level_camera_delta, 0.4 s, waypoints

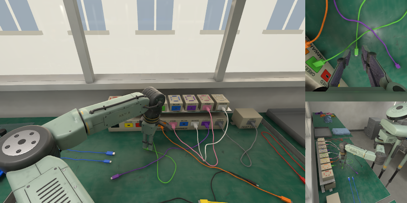R -15 515 450, -7 100 3, -34 0 -94, 31. Base. Camera 567, 0 54 84, 100 0 0

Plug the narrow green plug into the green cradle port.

R498535500500502500492
